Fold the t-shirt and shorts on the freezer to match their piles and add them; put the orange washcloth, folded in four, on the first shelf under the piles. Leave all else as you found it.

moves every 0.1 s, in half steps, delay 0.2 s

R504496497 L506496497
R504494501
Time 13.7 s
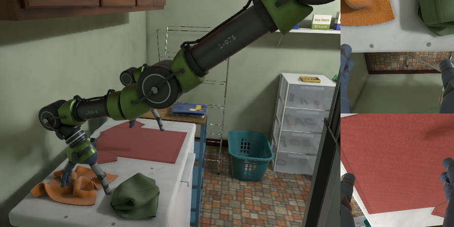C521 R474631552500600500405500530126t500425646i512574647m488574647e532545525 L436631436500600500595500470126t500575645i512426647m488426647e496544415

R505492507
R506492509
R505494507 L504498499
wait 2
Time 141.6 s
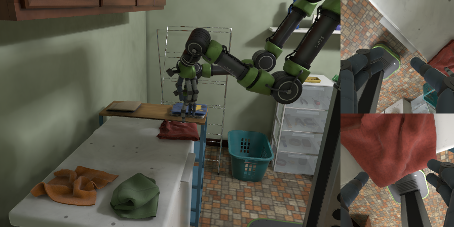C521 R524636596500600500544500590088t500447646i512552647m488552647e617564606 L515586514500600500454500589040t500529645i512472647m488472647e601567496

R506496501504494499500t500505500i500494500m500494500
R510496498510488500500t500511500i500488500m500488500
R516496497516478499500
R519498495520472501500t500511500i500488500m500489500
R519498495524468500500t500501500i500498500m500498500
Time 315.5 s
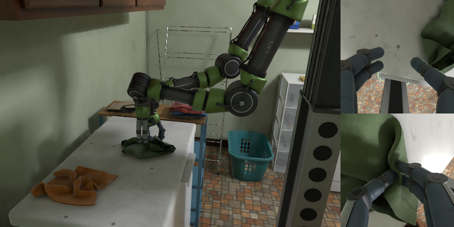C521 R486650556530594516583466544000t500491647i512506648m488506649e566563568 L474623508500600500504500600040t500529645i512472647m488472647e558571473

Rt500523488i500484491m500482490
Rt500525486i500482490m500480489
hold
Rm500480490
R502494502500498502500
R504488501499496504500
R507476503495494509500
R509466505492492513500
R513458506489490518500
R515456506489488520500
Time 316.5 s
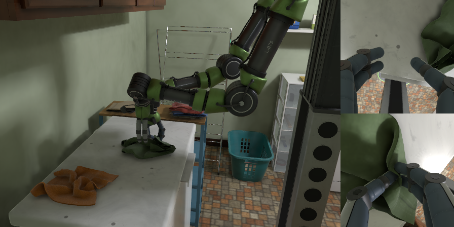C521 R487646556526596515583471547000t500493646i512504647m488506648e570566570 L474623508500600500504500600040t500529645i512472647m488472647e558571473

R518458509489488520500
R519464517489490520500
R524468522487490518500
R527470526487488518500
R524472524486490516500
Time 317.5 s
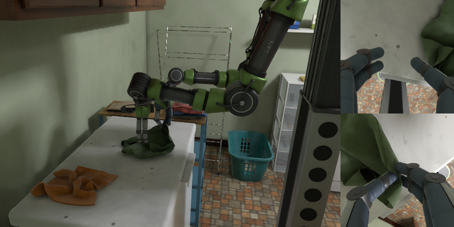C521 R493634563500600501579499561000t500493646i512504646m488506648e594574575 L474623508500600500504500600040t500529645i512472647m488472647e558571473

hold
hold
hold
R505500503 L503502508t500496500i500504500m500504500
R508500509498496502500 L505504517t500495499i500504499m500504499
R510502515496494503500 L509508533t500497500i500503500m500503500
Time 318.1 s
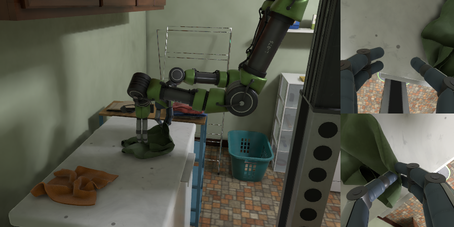C521 R494634563500600501579499562000t500493646i512504646m488506648e594574575 L474623508500600500504500600039t500529645i512473647m488472647e558571474

R513504520497492505500 L511510543t500494499i500505499m500505499
R514504524497492505500 L512512551t500488497i500510498m500510498
R516504526497490505500 L512512551t500497500i500502500m500502500
R514502524497490505500 L512512551t500504501i500497501m500497501
R514504524496490503500 L512512551
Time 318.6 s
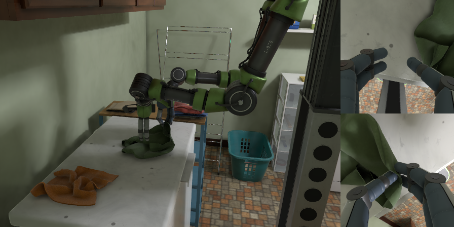C521 R496635567498600498575503566000t500493646i512504646m488506648e597574576 L476625517500600500504500600019t500518643i512482645m488481645e558570476

R514504524496490503500 L512512551m500497501
R516504524496490503500 L512512551
R516504524497492505500 L512512551
R516504522497492505500 L512514549
R513504520496492503500 L511510541
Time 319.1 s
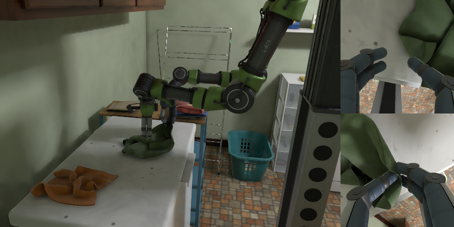C521 R498636571496600495570506571000t500493646i512504646m488506648e599574577 L478628527500600500504500600031t500525645i512476647m488476647e558570479

R510502515 L507508531
L505504517
R503498504500498500500 L503500508
R502498500
hold
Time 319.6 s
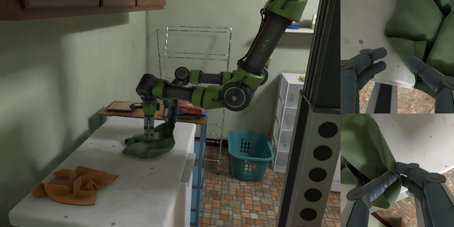C521 R500637575495600493567509573000t500493646i512504646m488506648e600574577 L479630535500600500504500600031t500525645i512476647m488476647e557569481

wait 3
L502500498
hold
hold
R502498500500500502500
hold
hold
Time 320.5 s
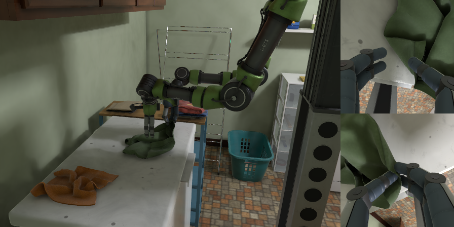C521 R500636575494600493567509574000t500493646i512504646m488506648e600574577 L479630535500600500504500600031t500525645i512476647m488476647e557569481

L503502504496494501500t500503500i500497500m500497500
L502506510492488499500
L501512516488478498500
L500518522483470497500
L500522524481466495500
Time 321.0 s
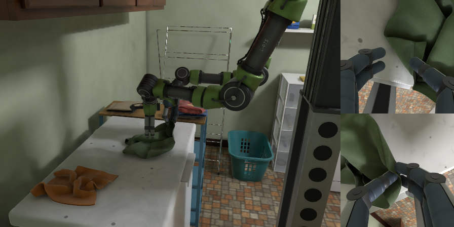C521 R500636575494600493567509574000t500493646i512504646m488506648e600574577 L479631536501600496497504600036t500527645i512474647m488474647e557569482

L500522526479466495500
L498522527481466495500
L500522526481466497500
L500522524481464497500
L500522526479464497500
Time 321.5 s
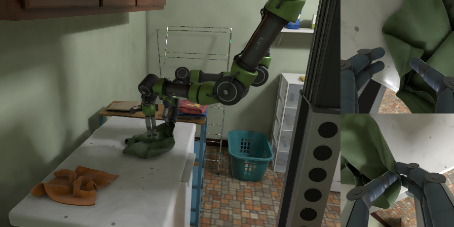C521 R500637575494600493567509574000t500493646i512504646m488506648e600574577 L479637542509598481470520593037t500528645i512473647m488473647e552566489

L498522525479464495500
L500524524481468495500
L499530516487476496500
L502540510492486499500
L502548502
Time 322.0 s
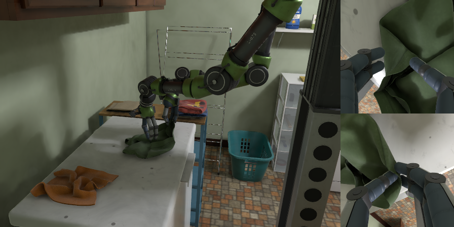C521 R500637575494600493567509574000t500493646i512504646m488506648e601574577 L478642546517594471451533581037t500528645i512473647m488473647e544559499

L502550500
L502542500
L502532498
L502518498
hold
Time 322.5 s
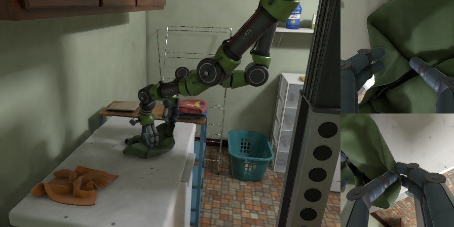C521 R500636575494600493567509574000t500493646i512504646m488506648e601574577 L478652547518594470449535579037t500528645i512473647m488473647e539554504

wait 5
Lt500500501
Lt500499501i500502500m500502500
Lt500495500i500505500m500506500
L503500495t500494500
L505502495t500494500i500505500m500506500
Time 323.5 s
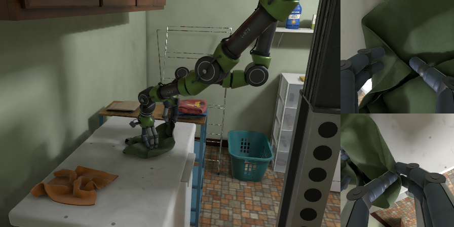C521 R500637575494600493567509574000t500493646i512504646m488506648e601574577 L478653547518594471449534579034t500526646i512475647m488475647e538554504

L505502493t500495500i500505500m500506500
L505502495t500494500i500505500m500506500
L505500493t500494500i500505500m500506500
L505502495t500494500i500505500m500506500
L505502493t500494500i500505500m500506500
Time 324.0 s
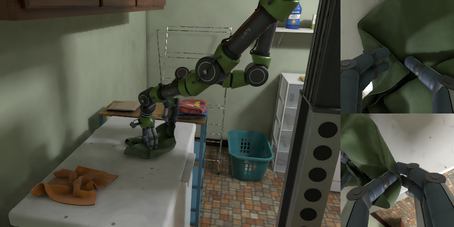C521 R500637575494600493567509574000t500493646i512504646m488506648e601574577 L479654546518594470449535579019t500518646i512482647m488483647e539554503

Lt500494500i500505500m500506500
L505500493t500494500i500505500m500506500
L505500495t500494500i500505500m500506500
L505502493t500494500i500505500m500506500
Lt500494500i500505500m500507500
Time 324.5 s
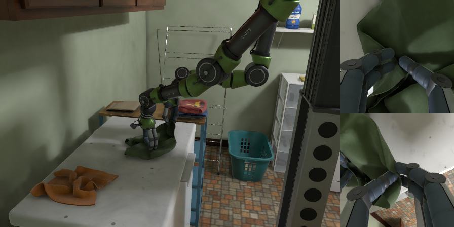C521 R500637575494600493567509574000t500493646i512504646m488506648e601574577 L479655545518594471449534579003t500510646i512489647m488491647e540555502

Lt500494500i500506500m500507499
Li500506500
Lt500497499i500506500m500505498
Lt500491496i500505498m500510496
Lt500483491i500510495m500517493
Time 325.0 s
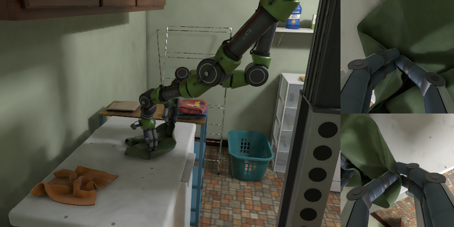C521 R500637575494600493567509574000t500493646i512504646m488506648e601574577 L479655545518594470449535579000t500506647i512497647m488493649e540555502

Lt500476486i500515491m500522489
Lt500475485i500515491m500523488
Lt500477486
Lt500479487
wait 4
L503492495504500501500
L507484493507502503500
L510474486513502506500
L512466484515504508500
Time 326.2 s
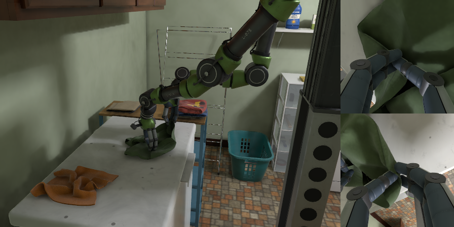C521 R500637575494600493567509574000t500493646i512504646m488506648e601574577 L479655545518594471449534579000t500501645i512498646m488495649e542557500

L513462480518504509500
L515462477518506509500
L514464473518508511500
L512466472520510509500
L512466472520510509500
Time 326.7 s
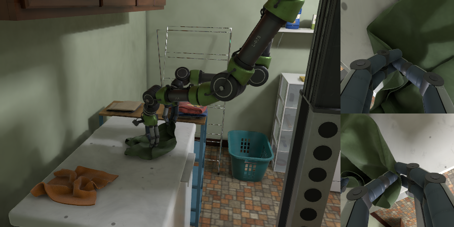C521 R500636575494600493567509574000t500493646i512504646m488506648e601574577 L482647541510598484451519585000t500501645i512498646m488495649e555567489

L511468470518510509500
L512474474513508508500
L509480478511506506500
L506488489507504503500m500518490
hold
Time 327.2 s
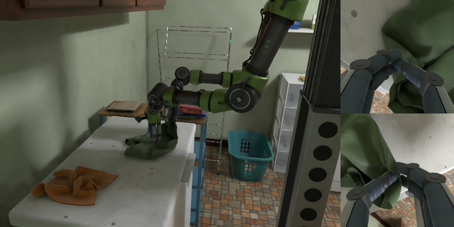C521 R500636575494600493567509574000t500493646i512504646m488506648e600574577 L484641536503600495455506589000t500500644i512498646m488498647e565572480

Lt500505501i500498501m500498499
hold
Lm500498499
Lt500496498i500504499m500504498
Lt500493496i500506497m500506497
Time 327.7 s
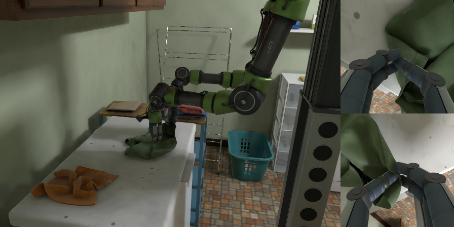C521 R500637575494600493567509574000t500493646i512504646m488506648e600574577 L484640535502600497456504590000t500504645i512496646m488496647e566572479

Lt500496498i500503498m500504498
Lt500500501i500500499m500501500
Lt500501500i500499500
hold
Lm500501499
Lt500499500i500501500m500501499
Lt500498500m500502499
hold
Lt500499499m500501499
Lt500500499i500501500
hold
Lt500499499m500502499
L502498498t500499500m500501500
R502488500 L501492492t500510502i500489502m500490502
R502476500 L499484484502502502500t500530504i500469503m500474503
R502458498 L500472474502504502500t500541502i500457501m500461501
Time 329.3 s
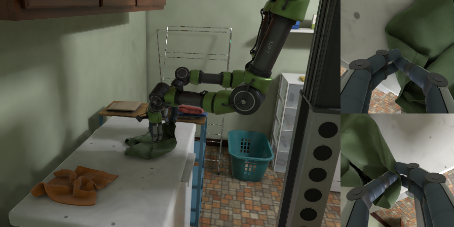C521 R500636575494600493567509574000t500493646i512504646m488506648e600574577 L484640535502600497456504590000t500506645i512495646m488495647e566572479

R502446498 L499464468502504502500t500532500i500466499m500469500
R502438498 L498458464502504502500t500521497i500479497m500476497
R502436500 L498458460502504502500t500509498m500488498
R500434500 L498458460502506502500
R500434498500502498500 L498458460502506502500
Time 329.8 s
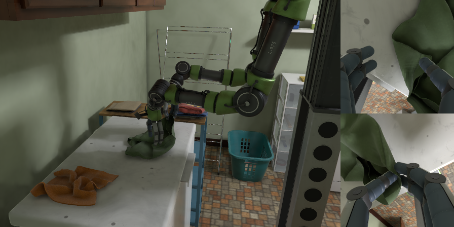C521 R500627575494600493567509574000t500493646i512504646m488506648e601574577 L483634529501600499459502591074t500546646i512454647m488457647e569573476

R499436496500504498500 L500462460502506502500
R499436494500506498500 L500464460502508500500
R497436492500506500500 L501466459500508500500
R495434493500508500500 L500468460500508500500
R497436492500508500500 L501468459500508500500
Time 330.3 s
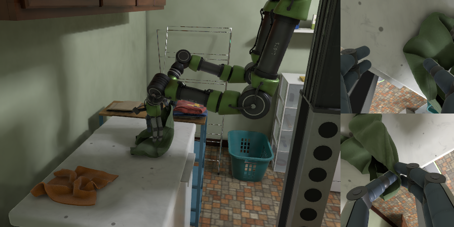C521 R500613575494600493569509572000t500493646i512504646m488506648e599574578 L483625520500600501463499593079t500549646i512452646m488453647e571573474

R497438492500508500500 L500468462500508500500
R499448494500506500500 L501474467
R497458494 L502480475498504500500
R499474496500504500500 L504488485
R502488498500502500500
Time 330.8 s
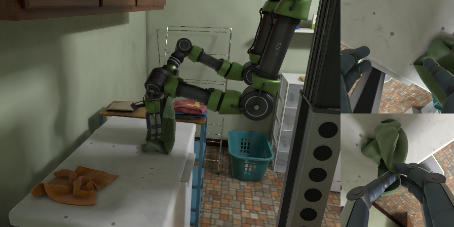C521 R498599573494600494573509568000t500493646i512504646m488506648e596574578 L482619512499600501468499595079t500549646i512452646m488453647e571574472

R502496500 L502498498
hold
hold
hold
hold
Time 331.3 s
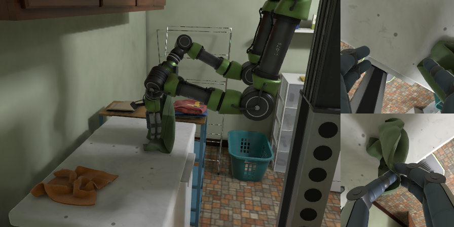C521 R498598573494600494573509568000t500493646i512504646m488506648e595574578 L482618511499600500469500595079t500549646i512452646m488453647e571574472

hold
hold
hold
hold
hold
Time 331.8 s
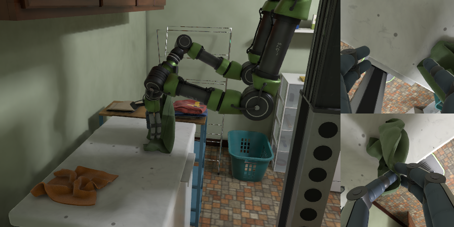C521 R498598573494600494573509568000t500493646i512504646m488506648e595574578 L482618511499600500469500595079t500549646i512452646m488453647e571574472

hold
hold
hold
L502500500
R502496500e494508501 L502506500e496508501
Re492516501 L502516500e496516501
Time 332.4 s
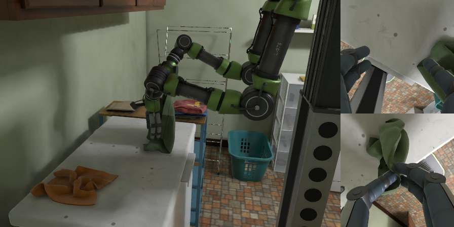C521 R498598573494600494573509568000t500493646i512504646m488506648e595574578 L482618511499600500469500595079t500549646i512452646m488453647e571574472

Re486526502 L502526500e496528501
Re484534503 L502534500e496536501
Re480540503 L502540500e496542501
Re478542504 L502542500e496546501
Re476542504 L504544499e496546501
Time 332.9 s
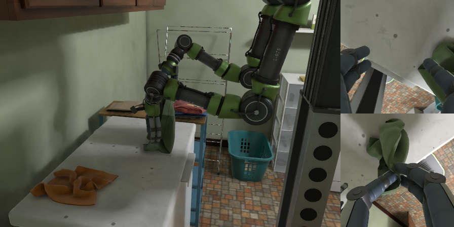C521 R498598573494600494573509568000t500493646i512504646m488506648e593579578 L482624511500600500469500595079t500549646i512452646m488453647e571580472

R504498499e476540504 L504542499e496546501
Re478536504 L504540499e496542501
Re480530503 L502532500e496534501
Re484522503 L502524500e496526501
R502500500 L502514500e496516501
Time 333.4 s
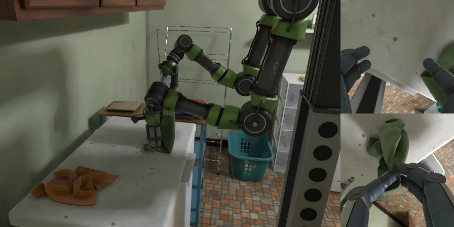C521 R498598573494600494573509567000t500493646i512504646m488506648e588588579 L482634511500600500469500595079t500549646i512452646m488453647e571589472

hold
hold
L502500500
hold
hold
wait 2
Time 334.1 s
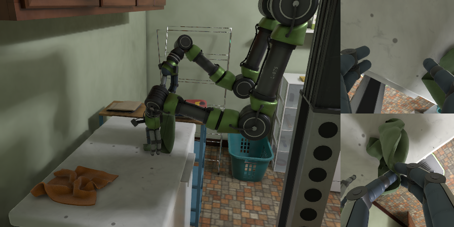C521 R498598573494600494573509568000t500493646i512504646m488506648e587590579 L482635511499600500469500595079t500549646i512452646m488453647e571591472

L496496511504506497500t500492500i500509500m500508500
L490494526507514493500t500488500i500512500m500512500
L481492548513522490500t500488500i500512500m500512500
L476490563516528485500t500497500i500503500m500502500
L471488572518532485500t500490498i500508499m500508499
L470486576518534485500t500497500i500502500m500502500
L472486576518534485500t500489498i500508499m500509499
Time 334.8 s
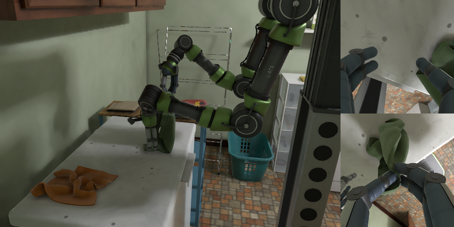C521 R498598573494600494573509568000t500493646i512504646m488506648e587590579 L478634521508599508484493599056t500537645i512463646m488463647e559588476

L474488575520532485500t500502501i500500501m500500501
L482494576522532484500m500499500
L490502577522532484500
L498508577522530484500i500499500
L505512578523530482500
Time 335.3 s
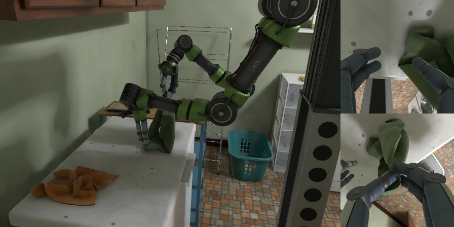C521 R498598573494600494573509568000t500493646i512504646m488506648e587590579 L473632536521596517506481598050t500534645i512467647m488467647e541580483

L511516579522528484500
L516518574520526487500
L526520561515518492500
L531518544
L528514524
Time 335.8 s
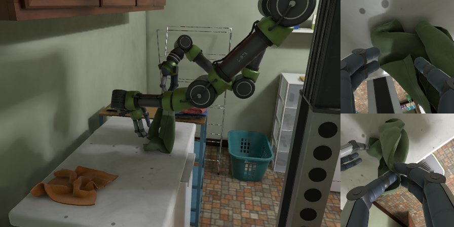C521 R498598573494600494573509568000t500493646i512504646m488506648e587590579 L475636555538589526524463590052t500535646i512466647m488466646e526566493

hold
hold
hold
hold
hold
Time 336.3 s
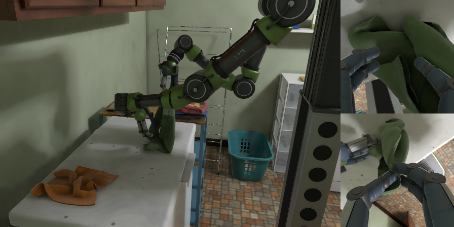C521 R498598573494600494573509568000t500493646i512504646m488506648e587590579 L478638558539588527525462589052t500535646i512466647m488466646e527567494

L510500498
L518504499
L528510497500498500500
L534512499
L540516498
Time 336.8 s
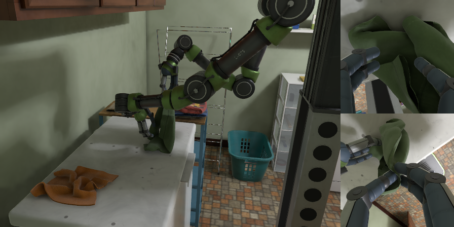C521 R498598573494600494573509568000t500493646i512504646m488506648e587590579 L480639558539588527525462589052t500535646i512466647m488466646e530569494

L542516499
L542516497
L540514496
L534512495
L527508494
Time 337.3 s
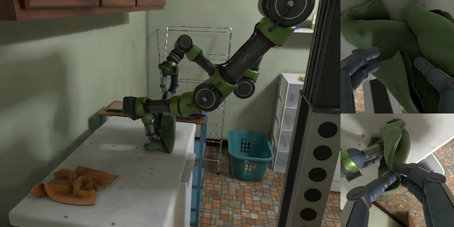C521 R498598573494600494573509568000t500493646i512504646m488506648e587590579 L488642558539588527524462589052t500535646i512466647m488466646e538576491

hold
L510502496
hold
hold
L502498500
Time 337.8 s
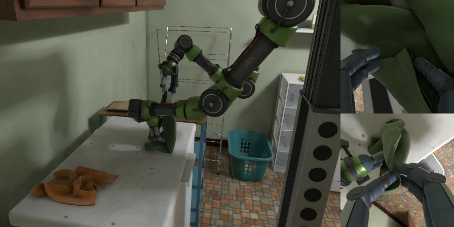C521 R498598573494600494573509568000t500493646i512504646m488506648e587590579 L492644557539588527524462589052t500535646i512466647m488466646e541578490

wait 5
Lt500495500i500505500m500505500
hold
Lt500495500i500505500m500505500
Lt500494500i500505500m500505500
Lt500494500i500505500m500505500
Lt500494500i500505500m500505500
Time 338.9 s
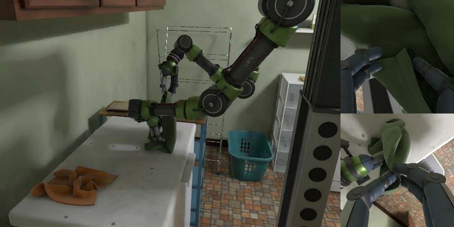C521 R498598573494600494573509568000t500493646i512504646m488506648e587590579 L492644558539588527524462589041t500529646i512471647m488471647e541578490

Lt500494500i500505500m500505500
Lt500494500i500505500m500505500
Lt500494500i500505500m500505500
Lt500494500i500505500m500505500
Lt500494500i500505500m500505500
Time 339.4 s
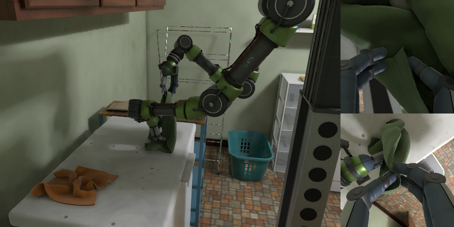C521 R498598573494600494573509568000t500493646i512504646m488506648e587590579 L492644558539588527524462589024t500520646i512479647m488479647e541578490

Lt500494500i500505500m500505500
Lt500494500i500505500m500505500
Lt500494500i500505500m500505500
Lt500494500i500505500m500505500
Lt500494500i500505500m500505500
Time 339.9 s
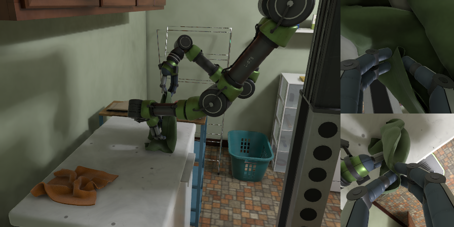C521 R498598573494600494573509568000t500493646i512504646m488506648e587590579 L492644558539588527524462589009t500511646i512486647m488485647e541578490

Lt500494500i500505500m500505500
Lt500494500i500505500m500505500
Li500506500m500506500
Lt500498499i500507499m500507499
Li500508499m500508499
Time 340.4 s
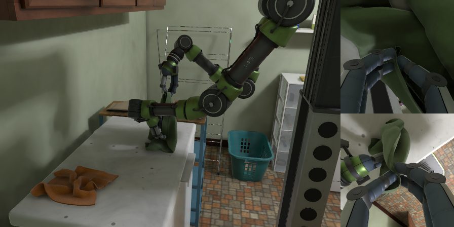C521 R498598573494600494573509568000t500493646i512504646m488506648e587590579 L492644558539588527524462589000t500506647i512490648m488489648e541578490

Lt500497498i500509498m500509498
Lm500509498
Lt500487495i500509496m500509496
Lt500479489i500515492m500514492
Lt500472484i500520489m500520489
Lt500473485
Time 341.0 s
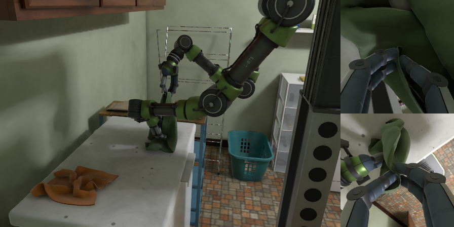C521 R498598573494600494573509568000t500493646i512504646m488506648e587590579 L492644558539588527524462589000t500509648i512493648m488493648e541578490

Lm500519490
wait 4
R500494498 L498488490496496503500
R496492499 L493478479493492505500
R491488497 L486462464489488508500
R489484498502502500500 L482452454487486510500
